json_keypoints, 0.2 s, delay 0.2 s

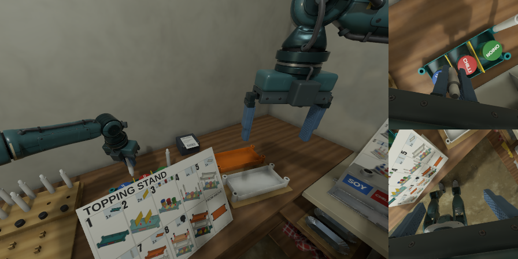R 383 -163 1264, 0 0 -100, 0 -100 0, 110. L 581 262 998, 25 -3 -97, -15 -99 -1, 18. Base. Camera 119 1 1432, 86 1 -51, 1 -100 0
{"right": {"points": [383.1, -162.5, 1383.9, 383.0, -97.5, 1263.9, 383.0, -227.5, 1264.0]}, "left": {"points": [551.3, 265.3, 1114.5, 578.3, 243.3, 998.2, 583.9, 280.9, 998.5]}, "base": [0.0, 0.0, 0.000]}

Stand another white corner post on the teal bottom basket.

{"right": {"points": [382.9, -162.7, 1384.0, 382.8, -97.6, 1264.1, 382.8, -227.6, 1264.0]}, "left": {"points": [575.1, 169.7, 1112.5, 600.4, 150.5, 996.4, 607.3, 169.3, 996.5]}, "base": [0.0, 0.1, 0.000]}
